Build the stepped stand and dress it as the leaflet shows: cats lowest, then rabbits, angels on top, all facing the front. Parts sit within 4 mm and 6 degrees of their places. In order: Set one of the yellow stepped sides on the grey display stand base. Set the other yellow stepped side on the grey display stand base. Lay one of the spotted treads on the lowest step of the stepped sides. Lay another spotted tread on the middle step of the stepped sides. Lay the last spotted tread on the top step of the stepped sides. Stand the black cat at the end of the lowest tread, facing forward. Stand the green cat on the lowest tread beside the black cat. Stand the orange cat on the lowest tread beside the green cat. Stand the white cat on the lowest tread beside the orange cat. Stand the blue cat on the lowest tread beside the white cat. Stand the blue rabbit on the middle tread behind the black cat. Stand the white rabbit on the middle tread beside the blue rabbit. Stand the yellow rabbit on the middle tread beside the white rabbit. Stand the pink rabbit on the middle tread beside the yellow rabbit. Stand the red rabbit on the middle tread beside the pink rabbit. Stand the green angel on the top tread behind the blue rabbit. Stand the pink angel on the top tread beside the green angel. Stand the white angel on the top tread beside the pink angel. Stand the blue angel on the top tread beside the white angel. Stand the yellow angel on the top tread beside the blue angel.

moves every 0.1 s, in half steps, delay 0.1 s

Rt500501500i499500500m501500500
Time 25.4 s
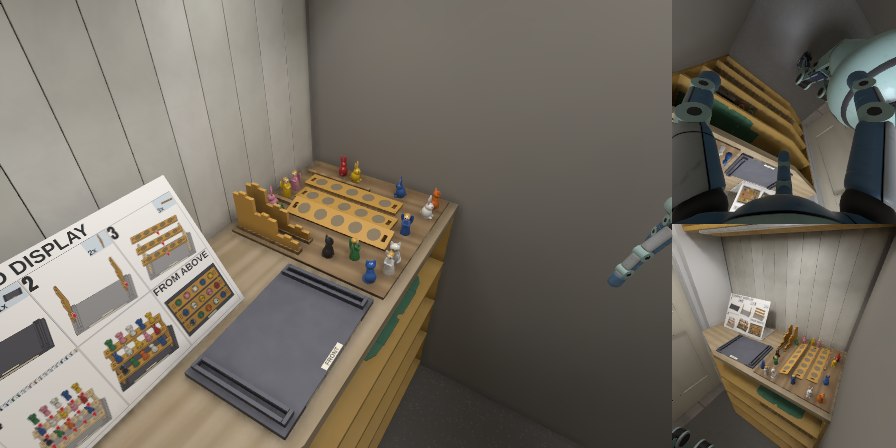C538 R620605351500600500464500407142t500418647i571541647m429541647e583502283

R485502498500492500500t500512500i490494500m510494500
R461504494501480502500
R433506489501466504500t500511499i491495499m509495499
R411510484503452503500t500507499i491495499m509495499
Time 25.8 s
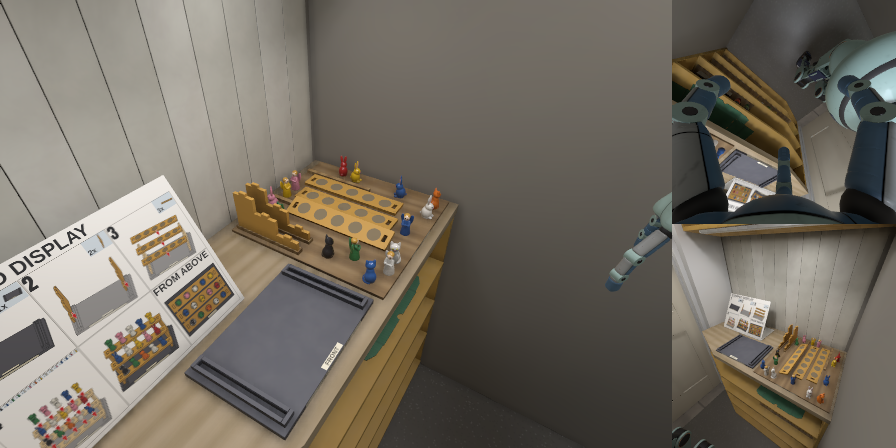C538 R614605351499600500474500404126t500429647i561535647m439535647e582502281

R396512484503446503500t500506500i490495500m510495500
R394512482503444505500t500505500i490494500m510494500
R394512482503444505500t500506500i489494500m511494500
R392512481503442505500t500507500i490494500m510494500
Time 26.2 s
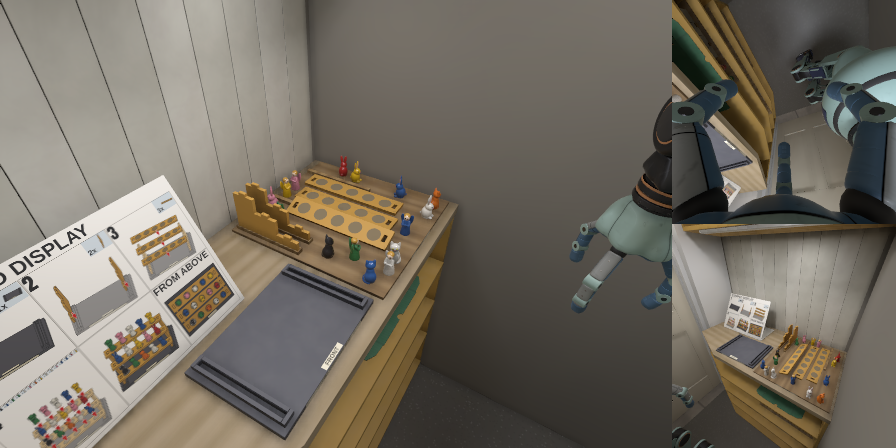C538 R589608347497600502519502402102t500437647i549529647m451529647e581502270

R390512482503442505500t500508500i490494500m510494500
R390510484506444507500t500508500i490494500m510494500
R392512483506444507500t500508500i490494500m510494500
R392512483505442505500t500509500i490494500m510494500
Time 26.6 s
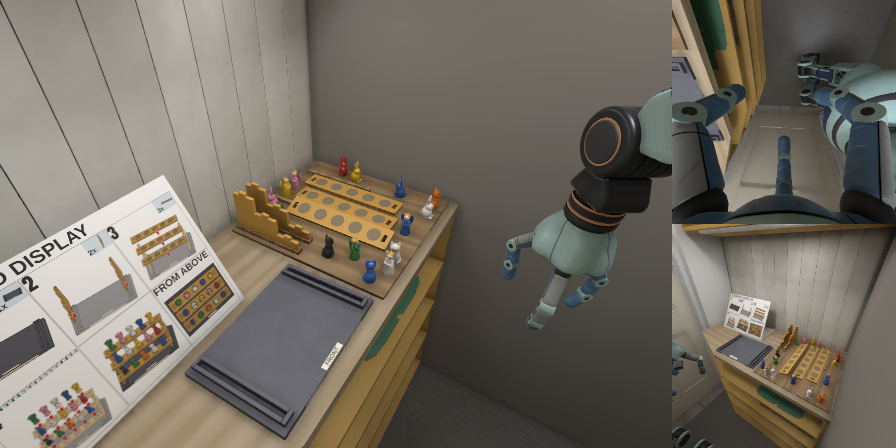C538 R568610344494600503553506416080t500446646i539523647m461523647e585502268

R390512484505442505500t500509500i490494500m510494500
R392512483505444505500t500512500i490494500m510494500
R390512484507444504500t500512500i489494500m511494500
R390510484508444506500t500512500i496497500m504497500
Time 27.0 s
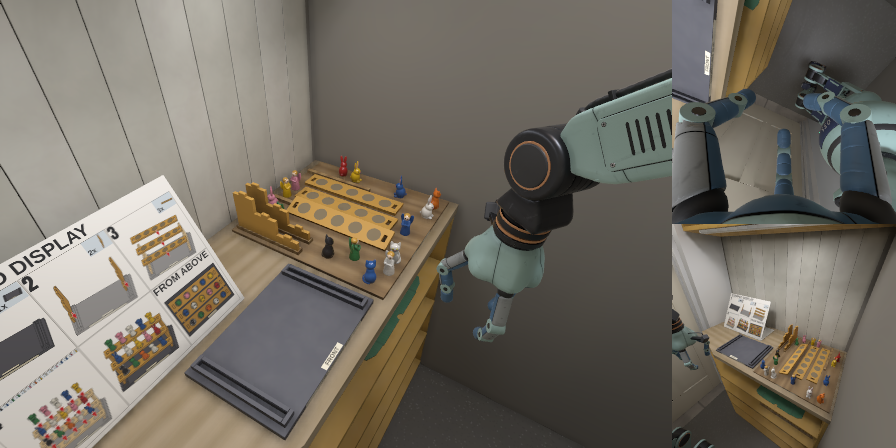C538 R542613340490599504586511450051t500460647i526515647m474515647e586502275

R392510483507444504500t500512500i495497500m505497500
R390512484509444504500t500512500
R390512484509444504500t500503499i492496498m508496498
R388512484509442504500t500512495i481489491m519489491
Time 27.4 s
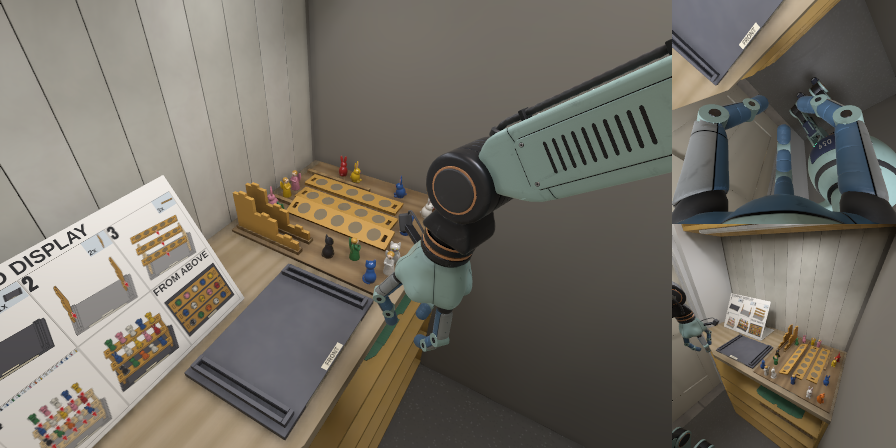C538 R518616336487599506599514491034t500473646i521512647m479512647e579503284

R391512485509444504500t500505499i494497498m506497498
R390512484509444504500t500512497i490494495m510494495
R407510485509452502500t500497503i511506505m489506505
R431508489507464502500
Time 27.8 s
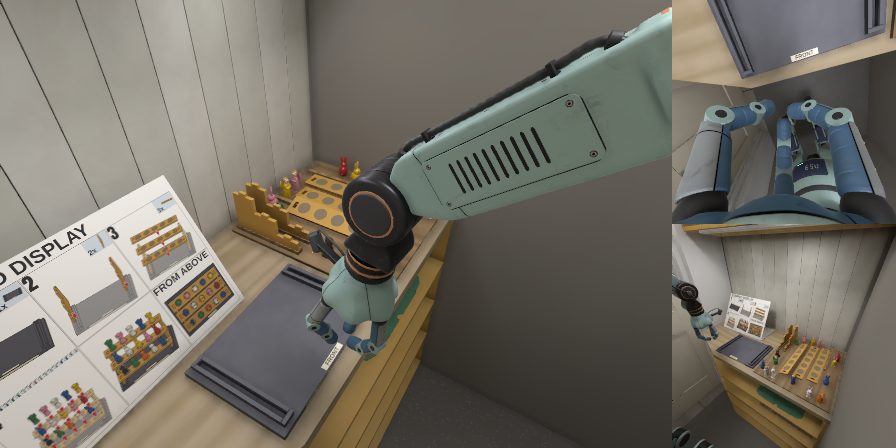C538 R496618333484598507594513531012t500482644i511506642m489506642e567507290

R457504495505478503500
hold
R496500499
R500500500
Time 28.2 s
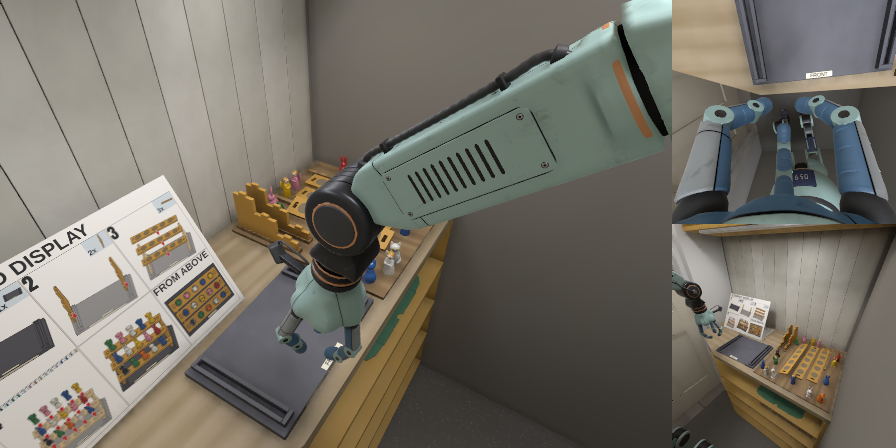C538 R490619332482598507591514540032t500476647i521512647m479512647e564508291

hold
R501494502
R498478501e500480500
R498460501e498460501
R496448501e500448500
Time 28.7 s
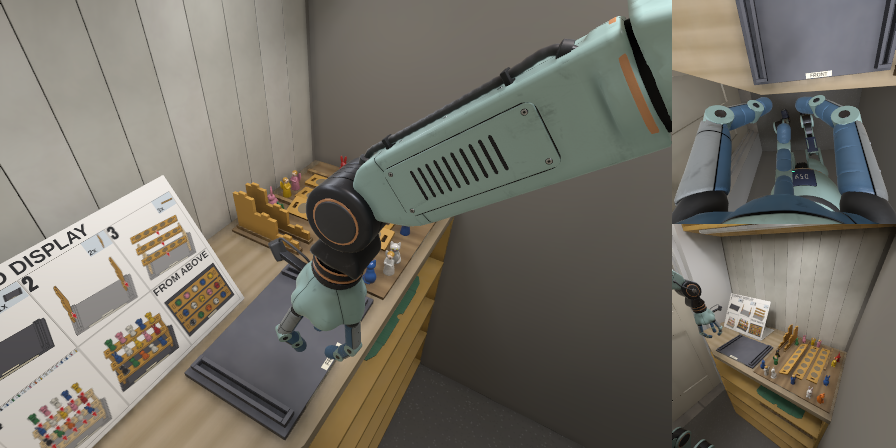C538 R490617332482598507591514540032t500476647i521512647m479512647e564507291

R497450503500500500500e500448500
R498454501e499450502
R502462499e495452503
R504478499e487454507
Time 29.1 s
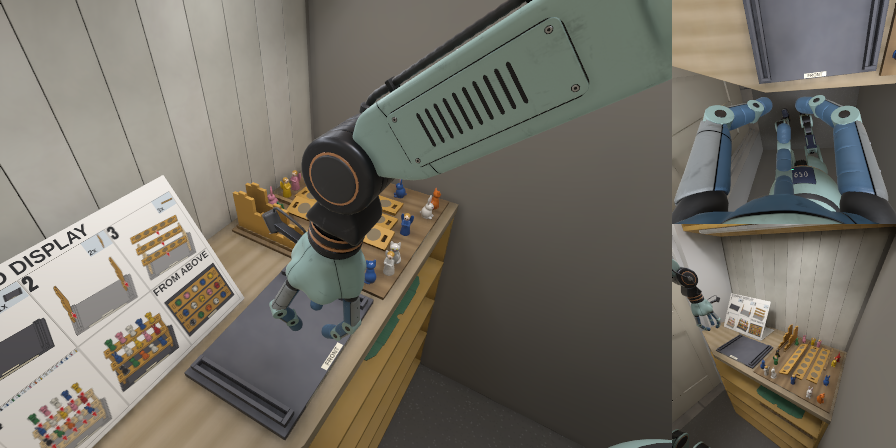C538 R489604332481598508590514540032t500476647i521512647m479512647e564493291

R504498499e487472507
R502506499499500498500
hold
hold
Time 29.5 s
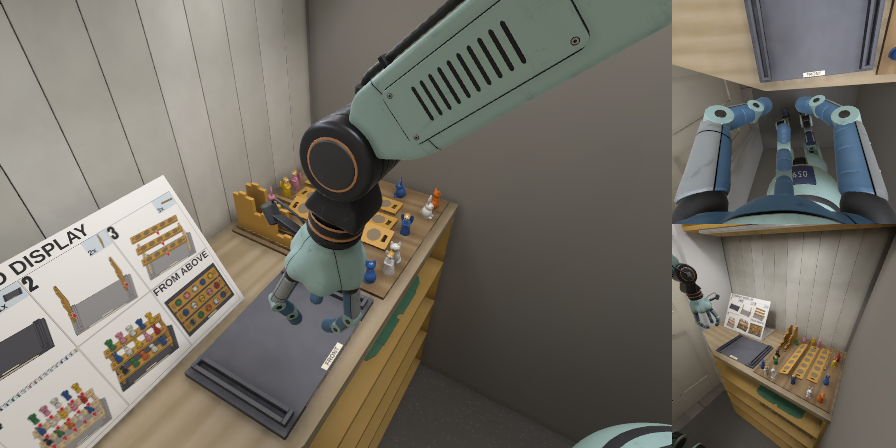C538 R490604332482598507591513540032t500476647i521512647m479512647e562489292

hold
hold
B501498499
B502495499
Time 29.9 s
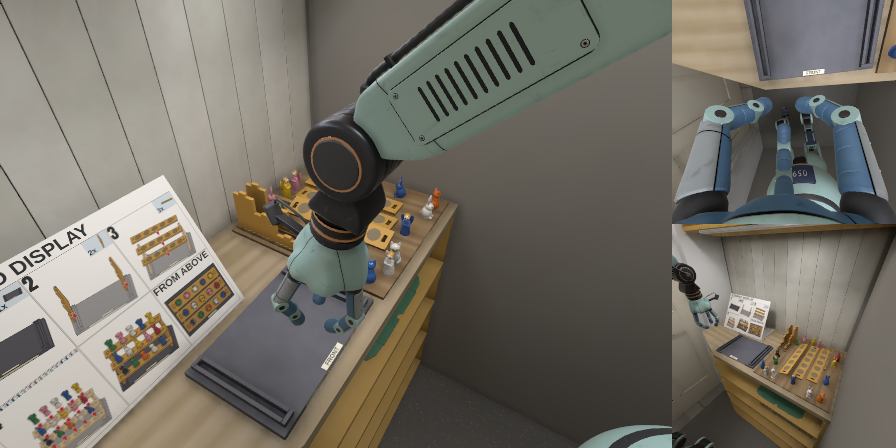C538 R490603332482598507591514540032t500476647i521512647m479512647e563490292

B503491498
B504487497
B505483495
B506480494
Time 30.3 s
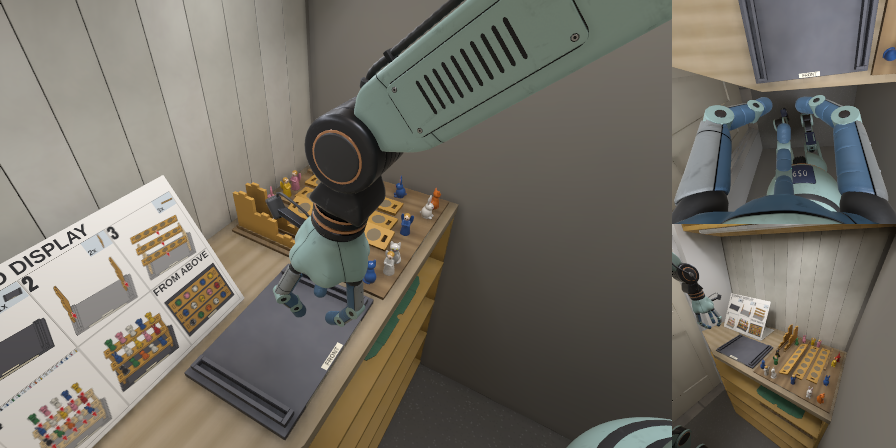C538 R491603337482598508591514539032t500476647i521512647m479512647e563489298

B506477494
R500500500 B507474494
B508472493
B509470492
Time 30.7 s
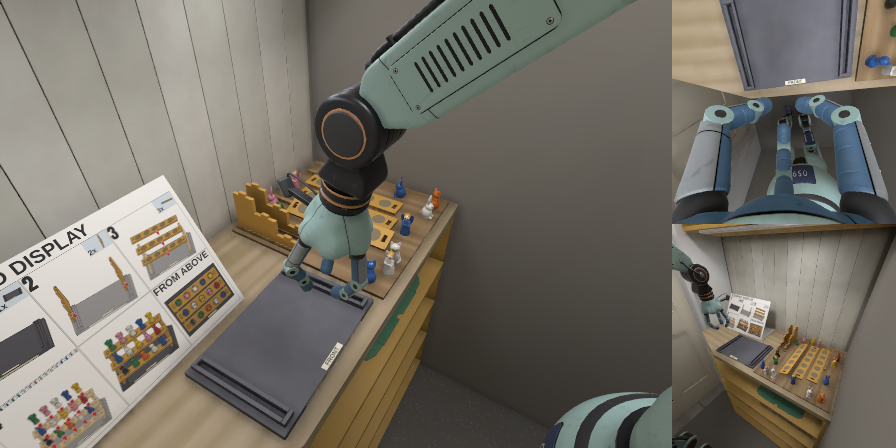C538 R493603348482598508592514538032t500476647i521512647m479512647e564490307

B510467491
B510465490
B510464490
B511463490
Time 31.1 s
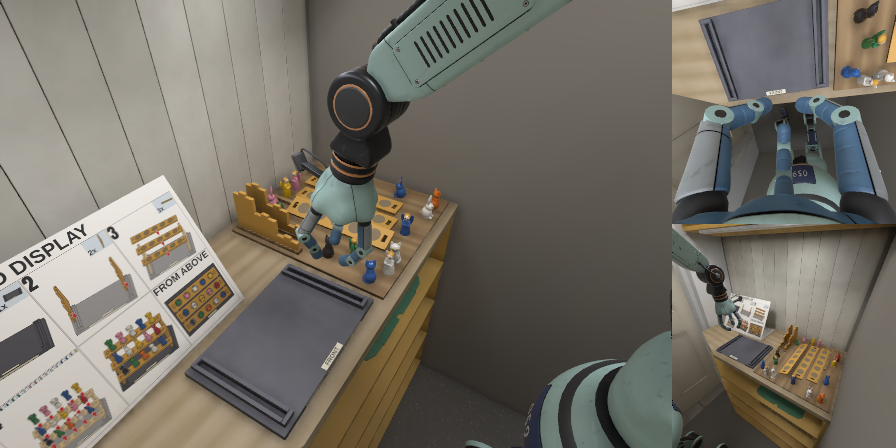C538 R496603368482598508593514535032t500476647i521512647m479512647e567489326

B511462490
B511461490
B511461490
B512461489
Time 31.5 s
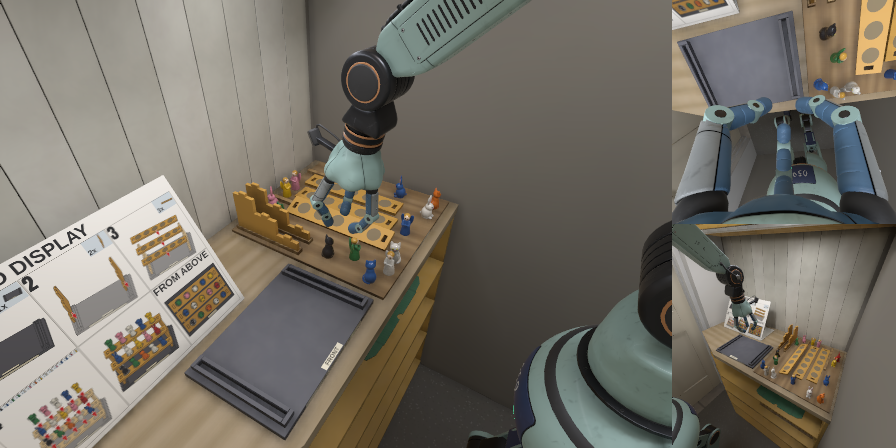C538 R501603388483598509594514532032t500476647i521512647m479512647e570489344

B511462489
B511462490
B510464491
B510465491
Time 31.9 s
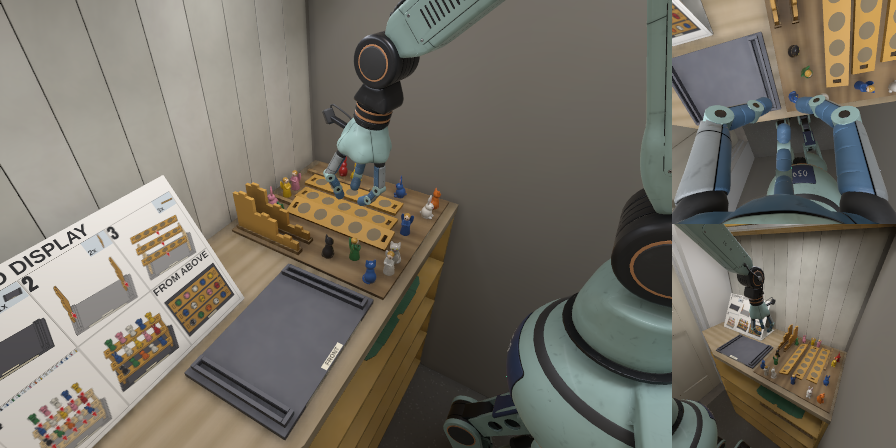C538 R506603408483598509595514529032t500476647i521512647m479512647e574489362

B510468491
B509469492
B508472493
B507475493
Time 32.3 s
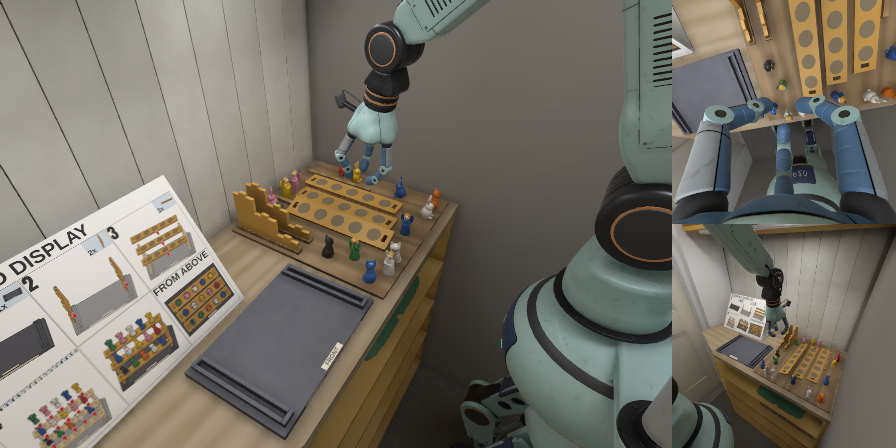C538 R511603424483598510595514527032t500476647i521512647m479512647e577489376

B507478493
B506481495
B505484496
B504487497
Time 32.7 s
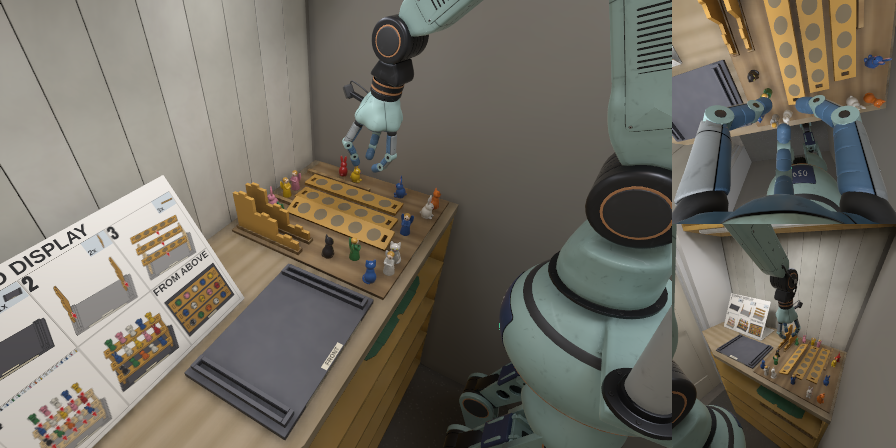C538 R514603435483598510596514525032t500476647i521512647m479512647e580489385

B503491497
B501494498
hold
hold
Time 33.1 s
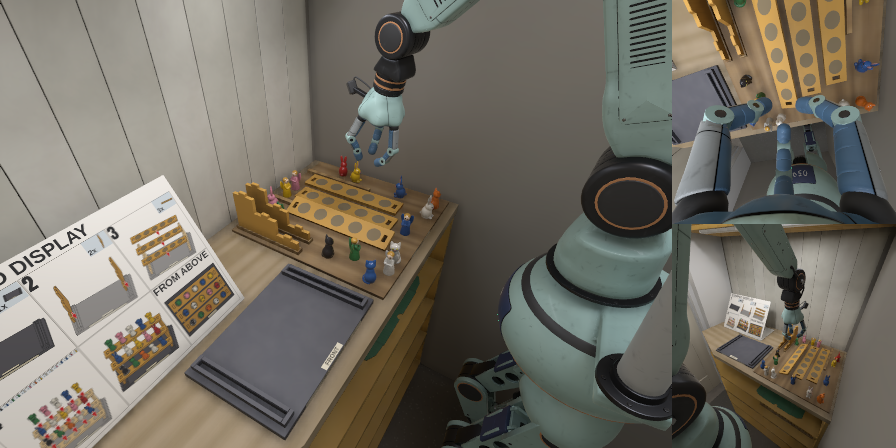C538 R516603440484598510596514524032t500476647i521512647m479512647e580489388

hold
hold
hold
hold
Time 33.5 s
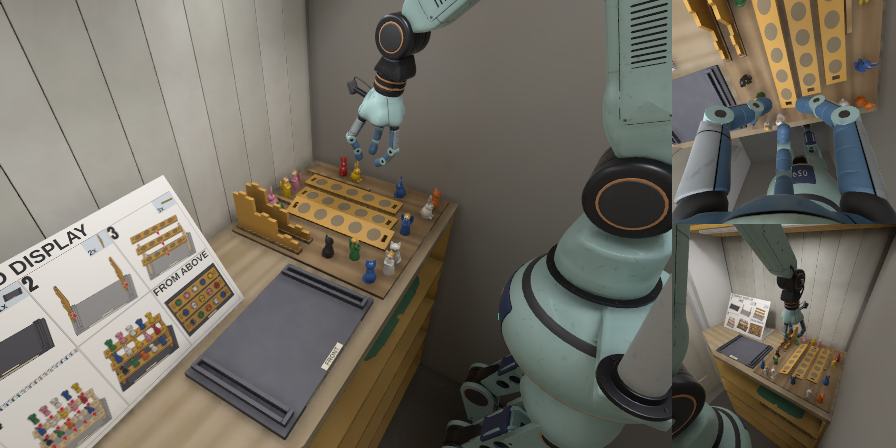C538 R516603439484598510596514524032t500476647i521512647m479512647e580489388

hold
R496500499
R480506501502494499500
R459512502502486499500
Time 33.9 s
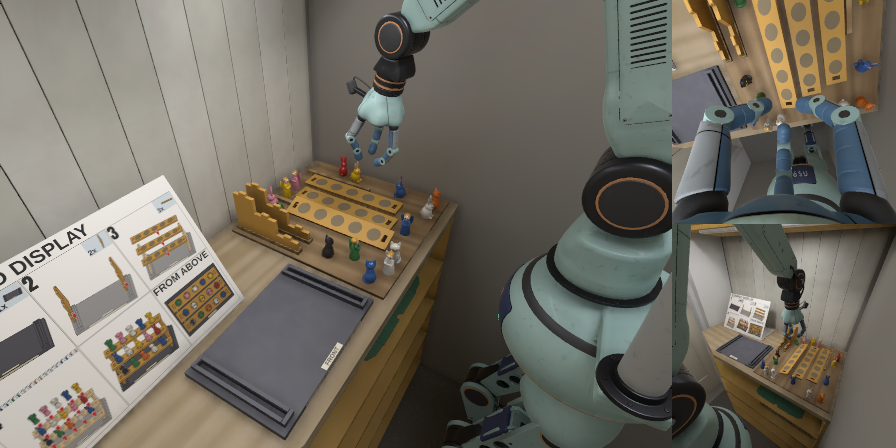C538 R514603439483598511596513526032t500476647i521512647m479512647e579490389

R433520503504480499500
R414524504506474500500
R403528503506470500500
R403528503506470500500
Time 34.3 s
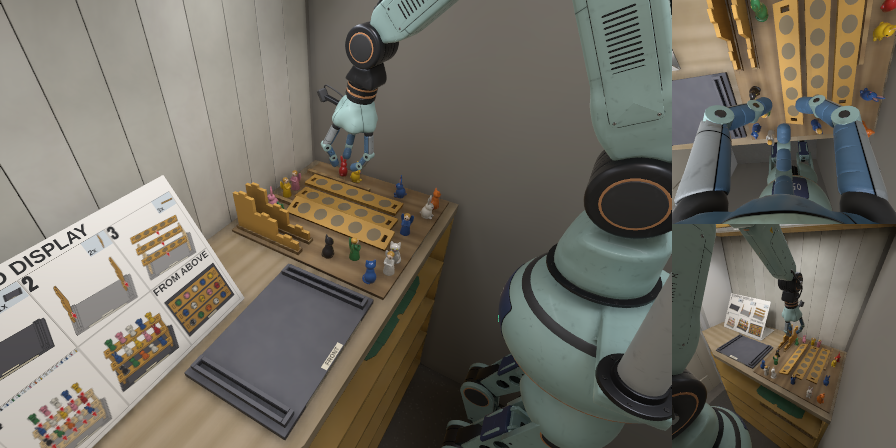C538 R500608440482598511591512541032t500476647i521512647m479512647e571494392

R403526503508470500500
R403526503508472500500
R403526503506472500500
R403528503506470500500
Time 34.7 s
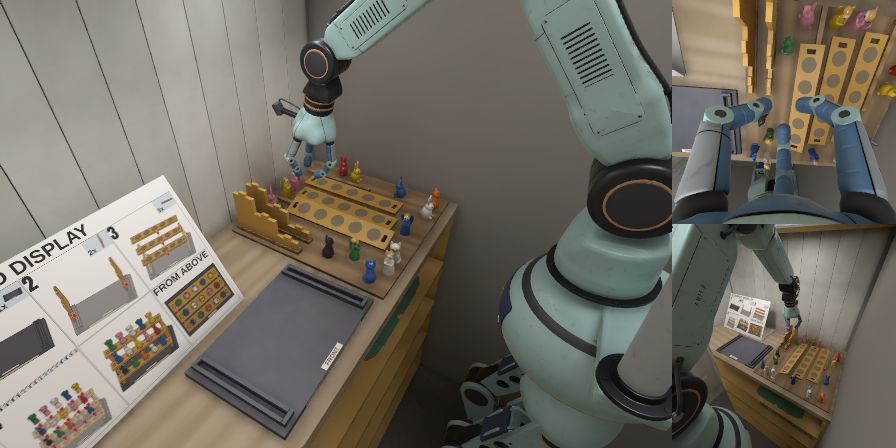C538 R476614441481598512578507562032t500476647i521512647m479512647e553506398

R402528503508470500500
R402528503508470500500
R404526505508472500500
R410524505508474500500
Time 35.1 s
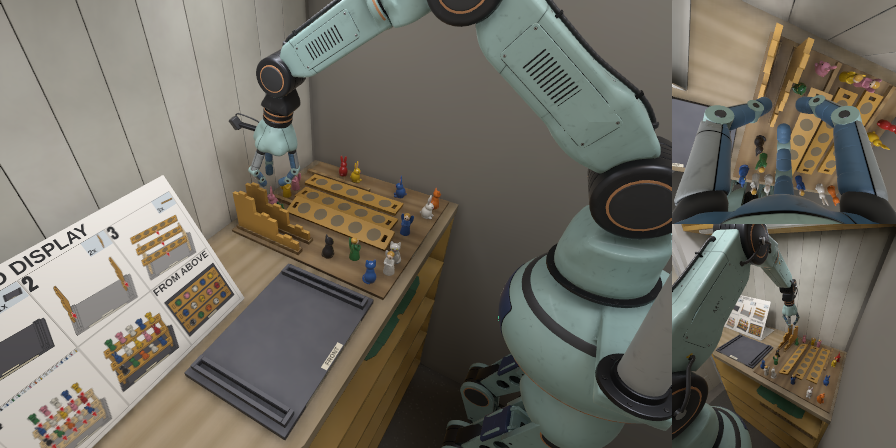C538 R457620442480597513564503577032t500476647i521512647m479512647e542517400

R428520502506478500500
R451514501504484501500
R473506501
R492502500501498502500
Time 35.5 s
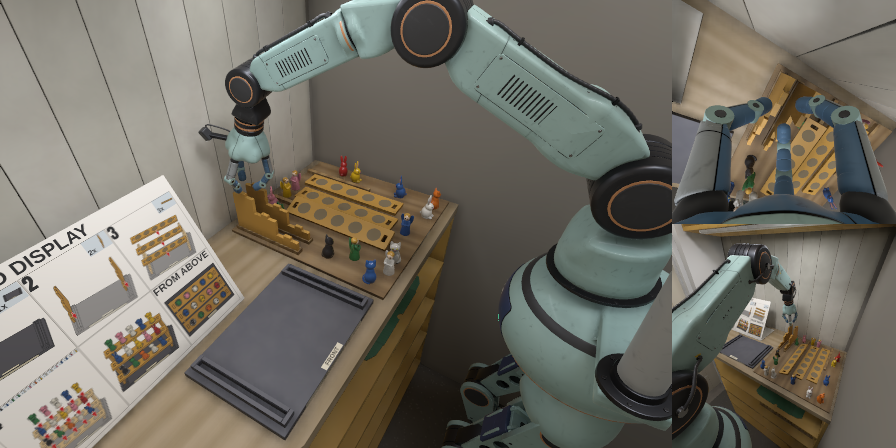C538 R443624442479597514552500585032t500476647i521512647m479512647e532532402

hold
R502500501
hold
hold
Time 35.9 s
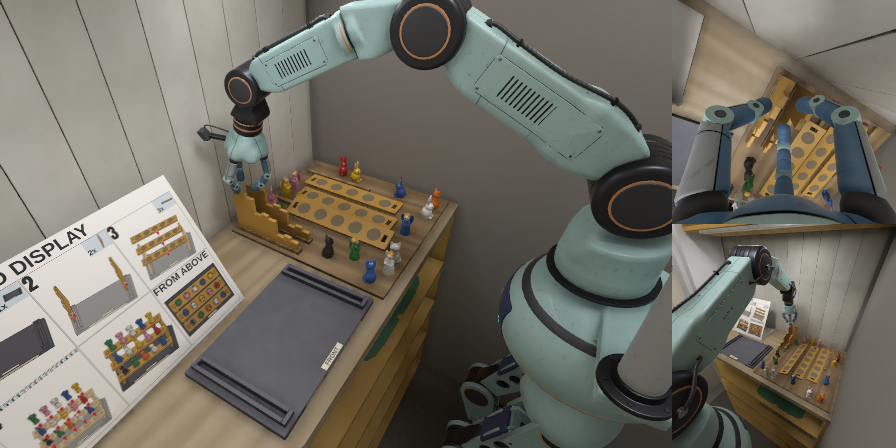C538 R443624442478597513552500585032t500476647i521512647m479512647e532531402

R501514502
R501530502
R501544502
R500546500
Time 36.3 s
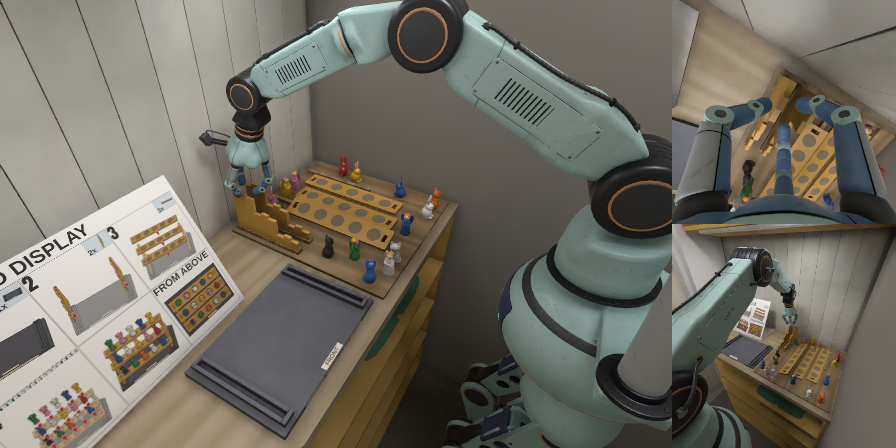C538 R443629443478597513552500585032t500476647i521512647m479512647e531534402

R500542500
R500530500
R500514500
hold
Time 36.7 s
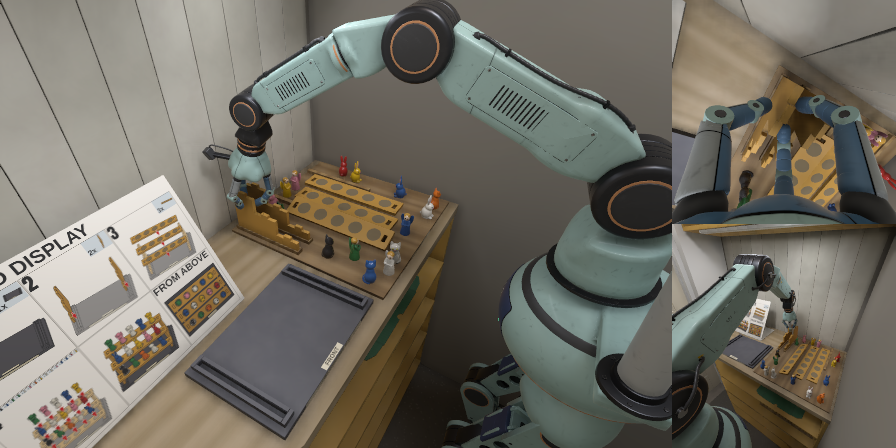C538 R443636443478597513552500585032t500476647i521512647m479512647e529537403

hold
Rt500505500i495498500m505497500
hold
Rt500505500i495497500
Rt500505500i495497500m505497500
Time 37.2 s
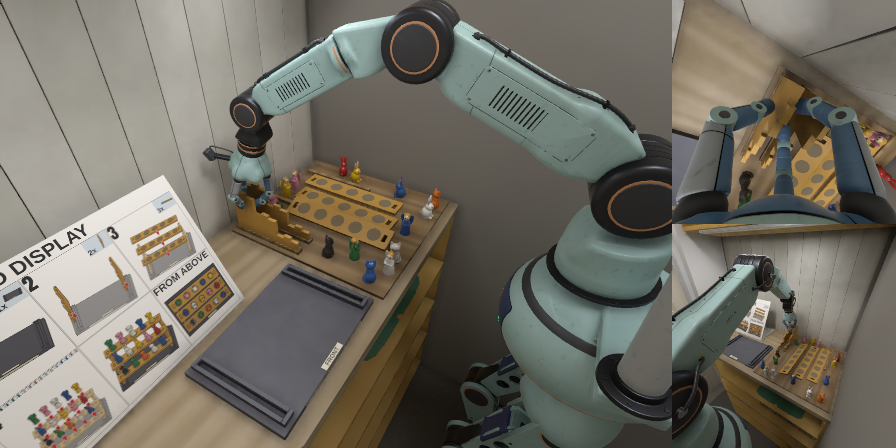C538 R443636443478597513552500585023t500481647i517510647m483509647e529537403

Rt500505500i495497500m505497500
Rt500505500i495497500m505497500
Rt500505500i495497500m505497500
Rt500500499i495497500m501499500
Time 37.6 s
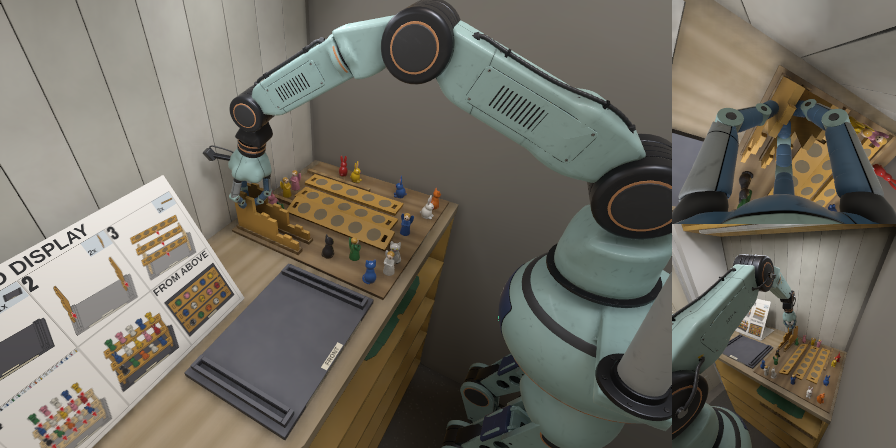C538 R443636443478597513552500585013t500485647i512508647m488507647e529537403

Rt500500499i494496499m500500499
Ri494496499
Rt500502499i498498498m503498498
Rt500513494i488492491m515491492
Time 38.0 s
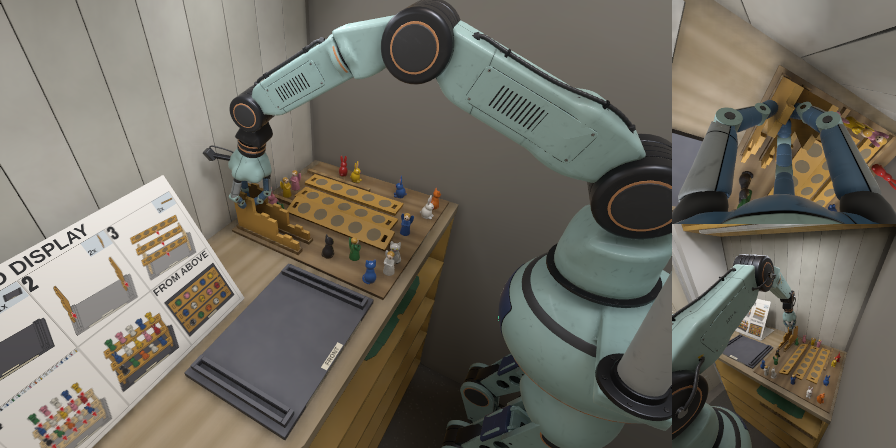C538 R443636443478597513552500585010t500484647i508506648m488507646e529537403

Rt500522488i478485481m525485482
Rt500527483i472481475m529482476
Ri474482477m525483479
Rt500525484i473482475m526483477
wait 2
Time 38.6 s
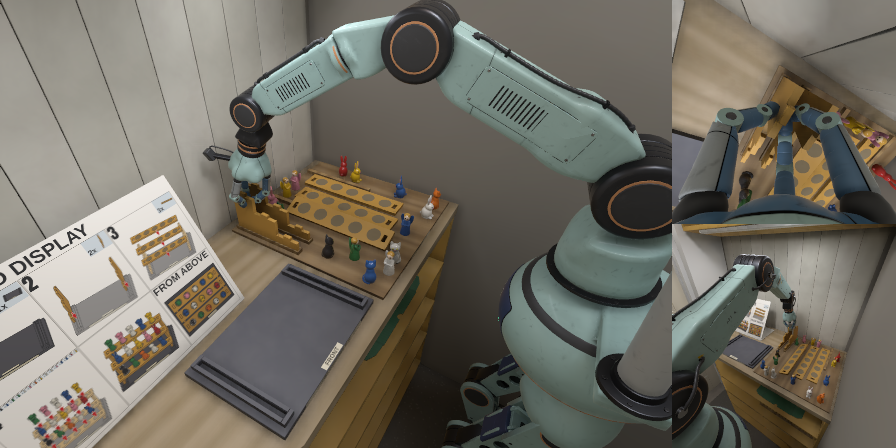C538 R443636443478597513552500585003t500486646i505505645m495505644e529537403

R502478499
R506458492
R524458465t500525485
R541472435
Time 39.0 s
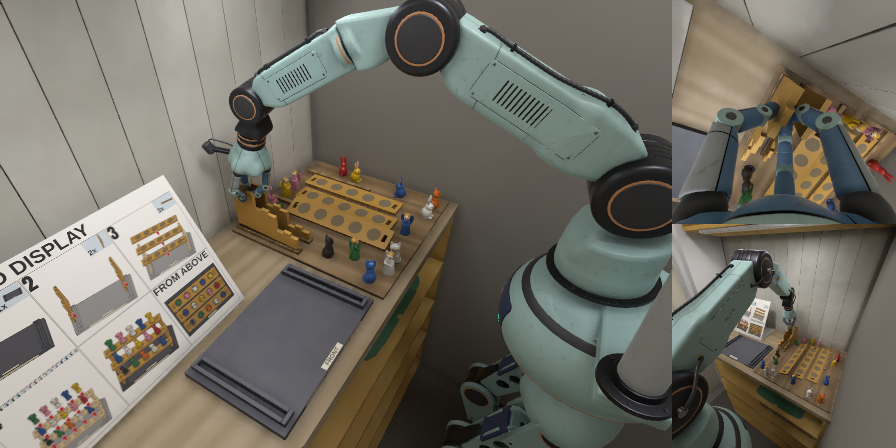C538 R445630440478597513552500585003t500486646i505505645m495505644e532530401

R548484415499498498500
R545492405
R537496403
R528496402
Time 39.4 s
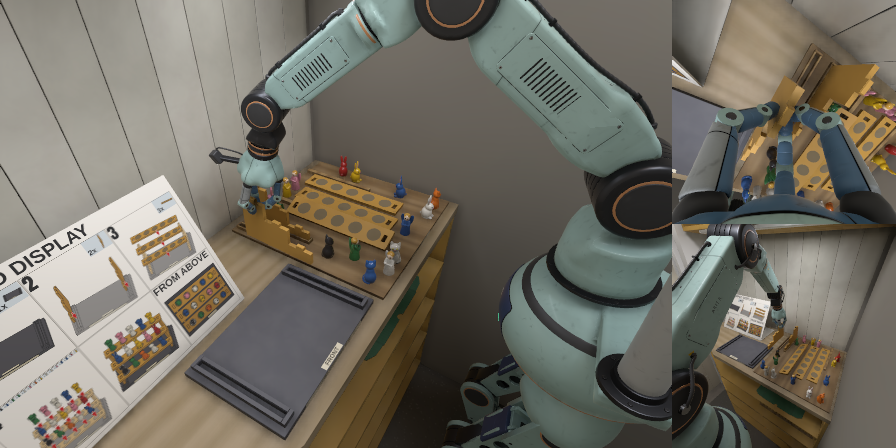C538 R454627423478597513552500586003t500486646i505505645m495505644e537520394

R519496398499498496500
R512496396
R503498396497500497500
R494496398
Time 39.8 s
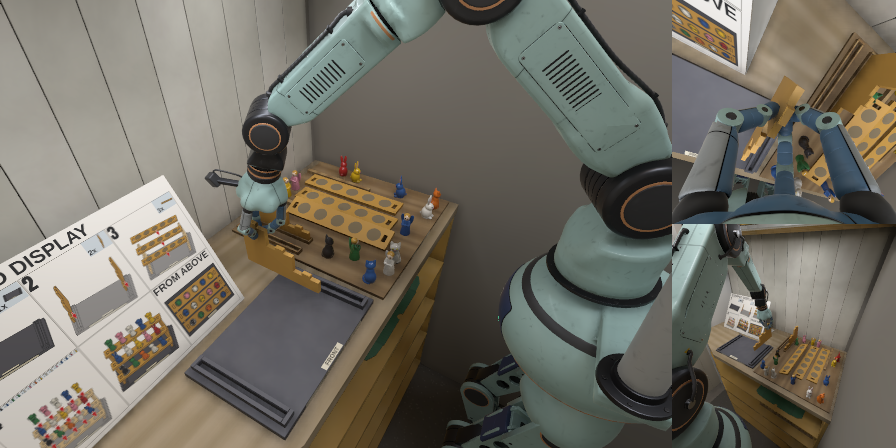C538 R457627400479597513551499586003t500486646i505505645m495505644e539513383

R487496398498498499500
R481496397498498499500
R477496398
R473494399498498499500
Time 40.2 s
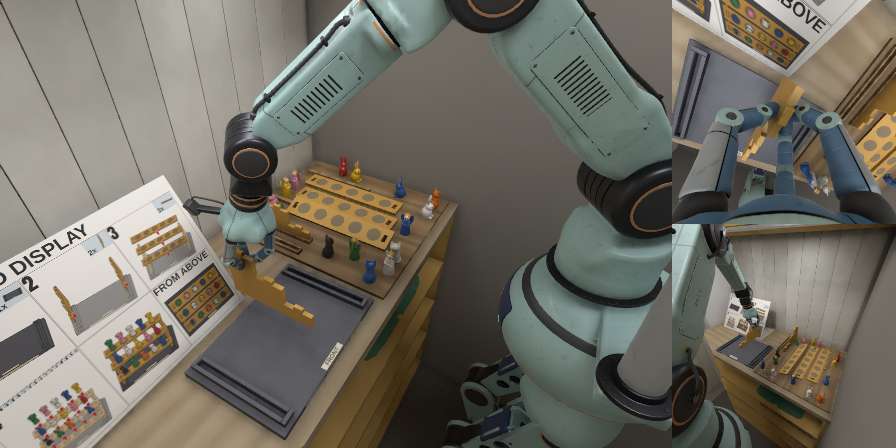C538 R454626378480597512550500586003t500486646i505505645m495505644e538513373

R474496401
R474496401
R473496399499500498500
R473498406498498499500
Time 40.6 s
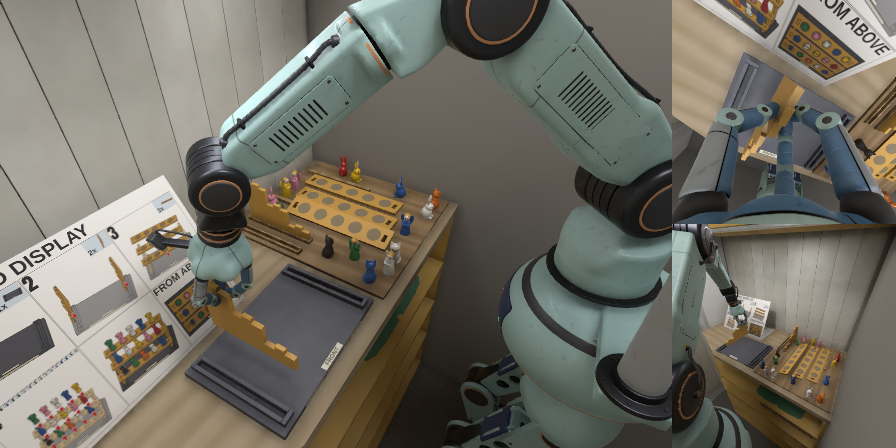C538 R447625353481598511550499587003t500486646i505505645m495505644e533519360

R482512432498498499500
R490524463
R496518485
R499506496
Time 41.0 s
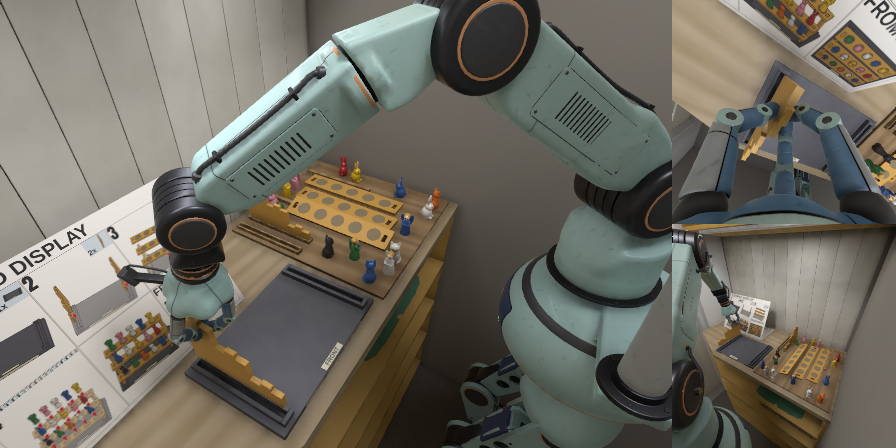C538 R445628343482598510549500587003t500486646i505505645m495505644e530524355

R500500500
hold
R500502500
R498510501497500497500
R494518502495500495500
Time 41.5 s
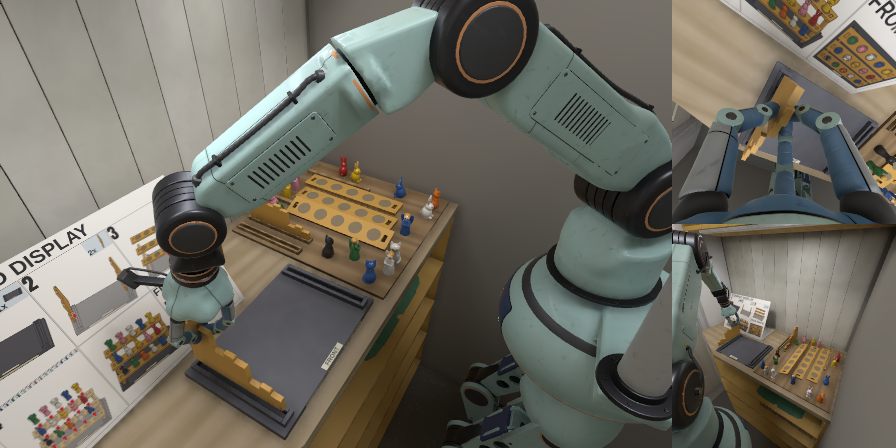C538 R444629343482598510549500587003t500486646i505505645m495505644e530525355

R494522502
R499520502498500499500
R499514502
R495508503
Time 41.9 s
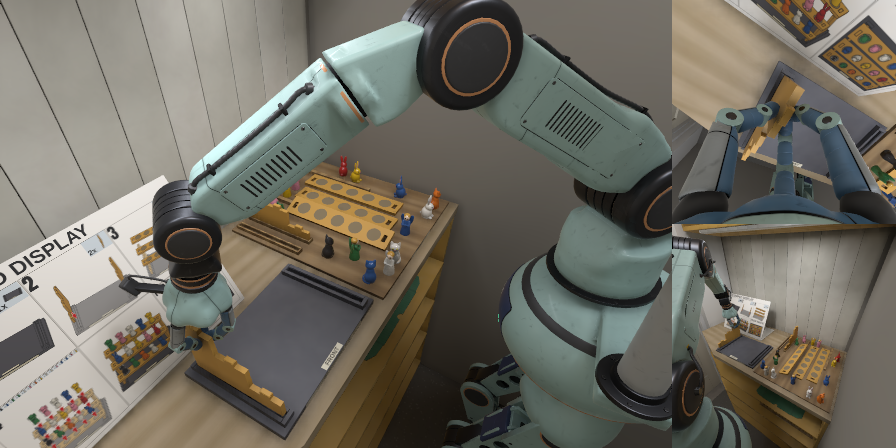C538 R444633343484599507549501587003t500486646i505505645m495505644e527528356

R496504501501498502500
R502504499503498503500
R506506498503500505500
R505508497
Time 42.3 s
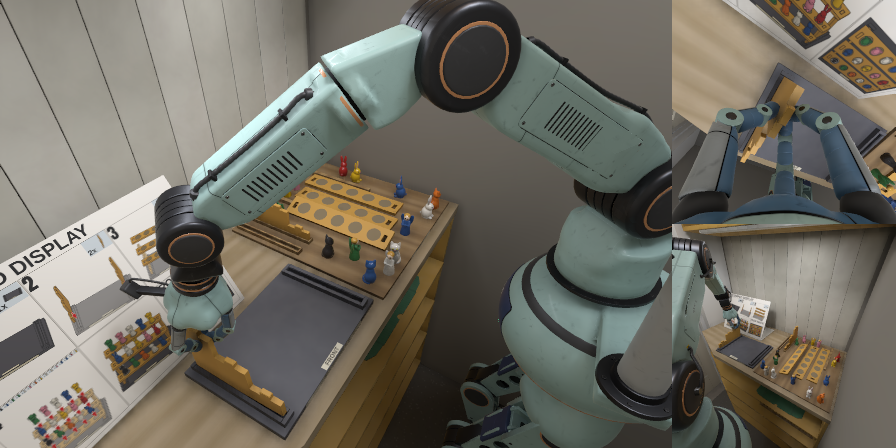C538 R444635343482598509549501587003t500486646i505505645m495505644e528528356

R505506497501500504500
R503506497503500505500
R501506498
R500506500
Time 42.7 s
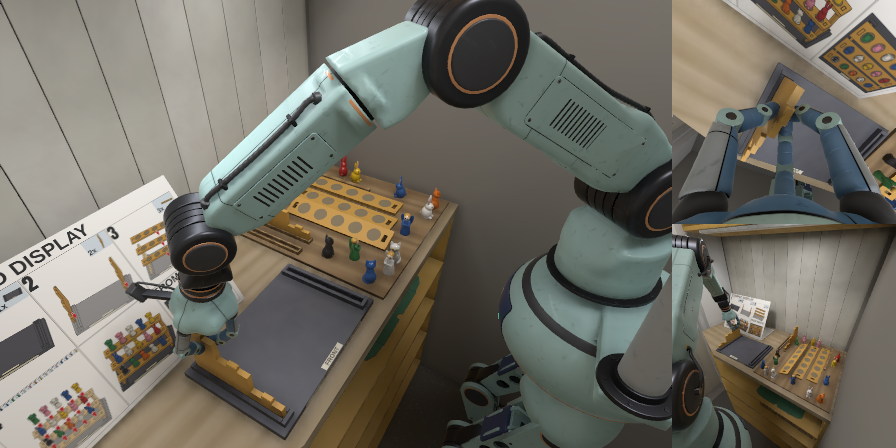C538 R445635343479597510549501587003t500486646i505505645m495505644e529527355

hold
hold
R500500500
hold
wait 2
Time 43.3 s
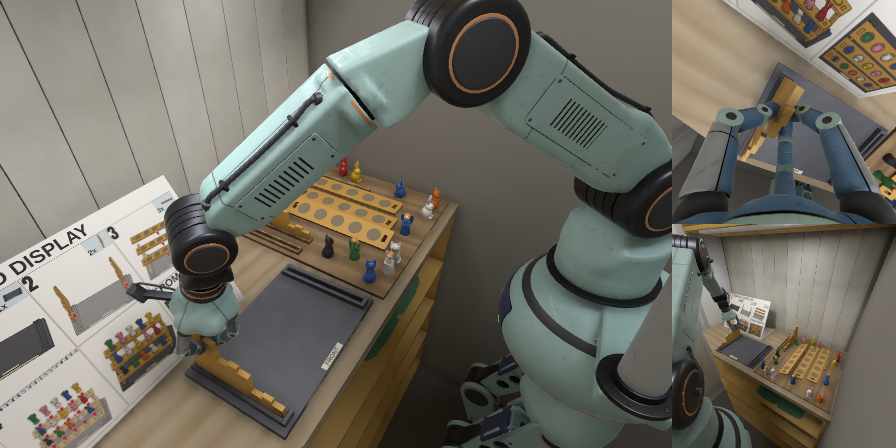C538 R445635343479597510549501587003t500486646i505505645m494505644e529527355

Rt500522487i477484480m522485481
Rt500509496i489493493m510493494
Rt500499500i501500500m499500500
Rt500497500i503501500m497501500
R498502501t500496500i505502500m495502500
Rt500490500i513506501m488506501
Rt500488500i515506501m487506502
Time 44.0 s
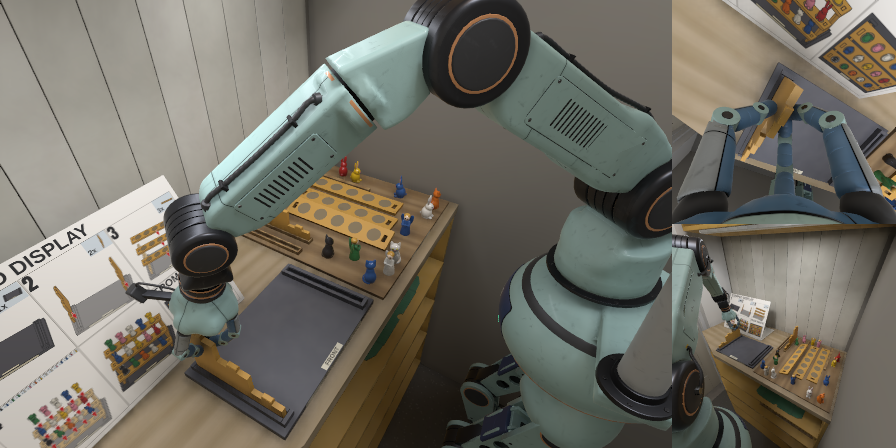C538 R444636343479597510549501587014t500480646i510507645m489507645e528527355

Rt500494500i511505501
Rt500501500
Rt500503500
hold
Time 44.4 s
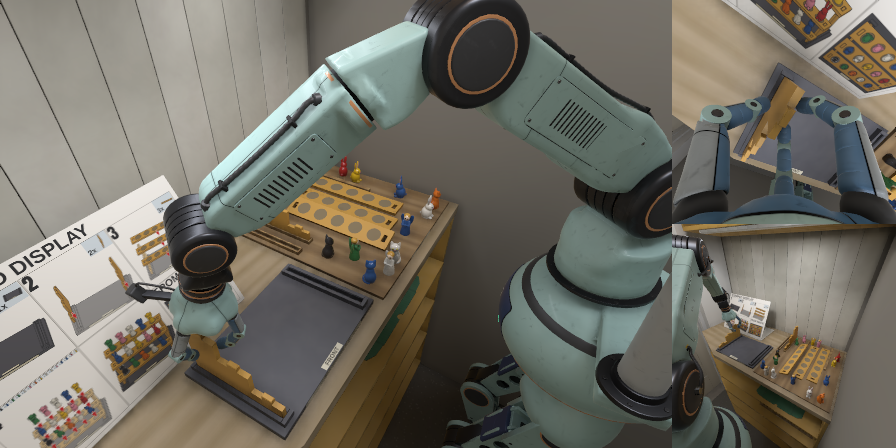C538 R444635343479597510549501587033t500475646i521512646m479512646e528527355

R500484500
R500462500
R501434504
R501416512
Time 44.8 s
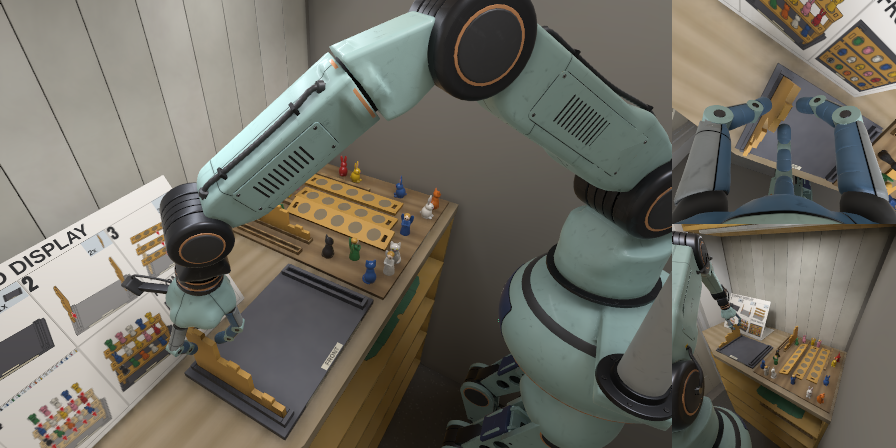C538 R444630343479597510549501587033t500475646i521512646m479512646e530525355

R502432545
R503470580
R504494600500502500500
R503502607
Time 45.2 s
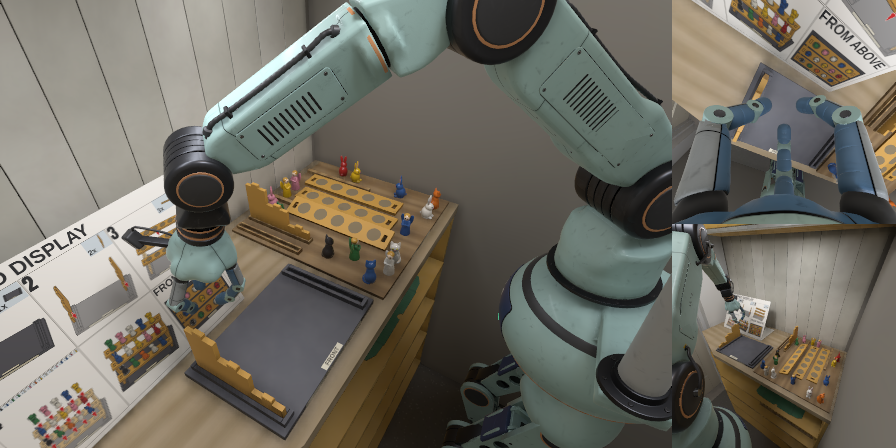C538 R445619358479597510549501587033t500475646i521512646m479512646e535517363

R503506605
R503506605502502499500
R505506604
R505506604502502501500
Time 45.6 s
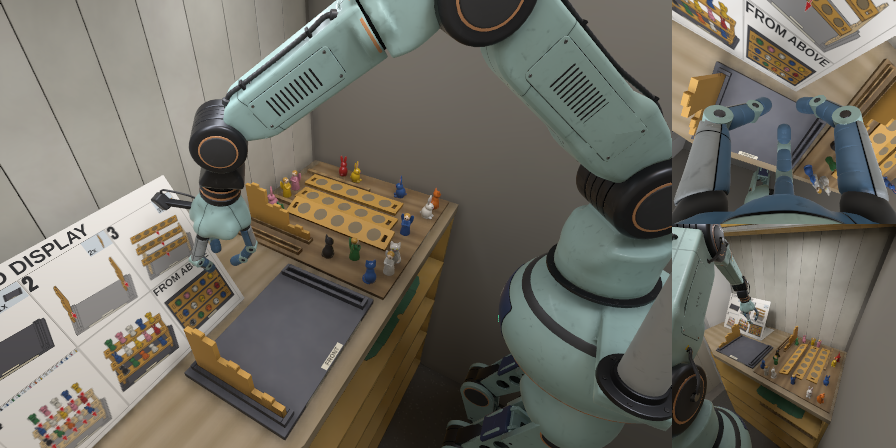C538 R446620381479597511550501587033t500475646i521512646m479512646e535516373

R503506605
R502504603
R503504605
R505506604
